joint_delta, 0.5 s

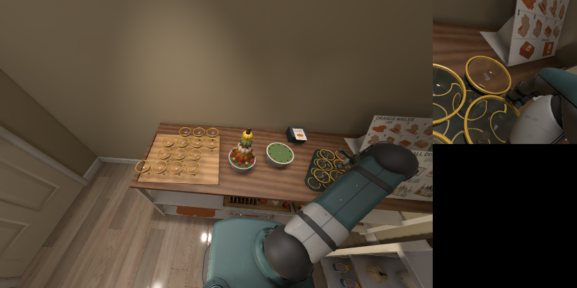R joints 49 58 78 6 16, 536 -521 114, 15 8 -99, 47 -89 0, 75, tips 15 4 125, 21 95 127, 4 92 126. Torso joints 671. Base. Camera 17 180 858, 63 6 -77, 10 -100 0

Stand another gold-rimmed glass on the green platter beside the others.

R499505499495501485t501512500i499496501m500492500 B500500500
